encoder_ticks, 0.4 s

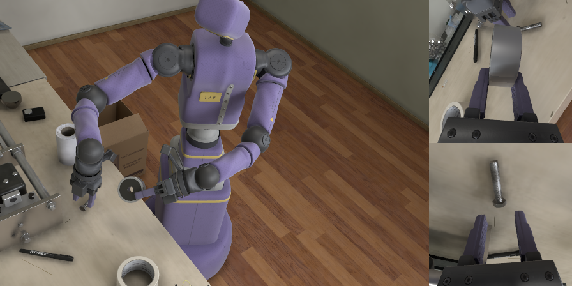R joints 45 63 -29 85 61 -97 36, 380 -382 50, 4 -11 -99, 48 87 -7, 33. L joints 62 -11 -54 56 85 -49 77, 408 -234 106, 1 -92 -40, -66 29 -69, 26. Torso joints 268. Camera 1186 -302 1063, -70 21 -69, 13 98 16
2563,2761,1718,3016,2738,945,2462,33,2757,1921,1429,2688,3021,1491,2929,26,268

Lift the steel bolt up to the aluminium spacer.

2563,2756,1713,3010,2731,946,2461,33,2757,1921,1432,2687,3024,1489,2932,0,268
